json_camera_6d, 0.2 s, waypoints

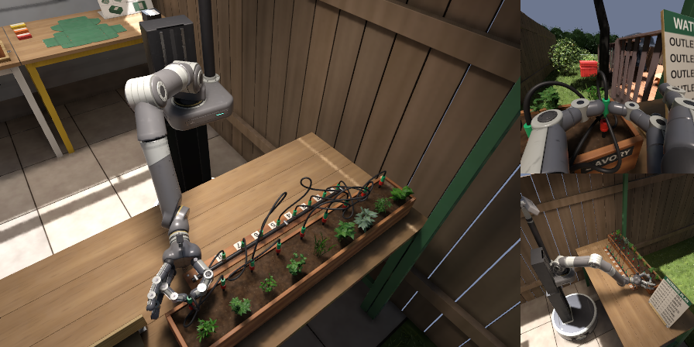R -194 340 903, 29 71 -64, -96 17 -24, 4, tips 0 -17 159, 30 95 176, 0 11 161, -30 95 176. Base. Camera 1873, 4 -71 -70
{"arm": {"position": [-0.194, 0.340, 0.903], "rotation": [0.056, -0.683, -0.728, -0.956, 0.174, -0.237], "gripper": 0.004, "thumb": [0.000, -0.017, 0.159], "index": [0.030, 0.095, 0.176], "middle": [0.000, 0.011, 0.161], "ring": [-0.030, 0.095, 0.176]}, "base": [0.000, 0.000, 0.000]}

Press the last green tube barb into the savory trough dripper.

{"arm": {"position": [-0.194, 0.340, 0.903], "rotation": [0.056, -0.682, -0.729, -0.956, 0.174, -0.237], "gripper": 0.000, "thumb": [0.000, 0.001, 0.147], "index": [0.030, 0.095, 0.176], "middle": [0.000, -0.016, 0.142], "ring": [-0.030, 0.095, 0.176]}, "base": [0.000, 0.000, 0.000]}
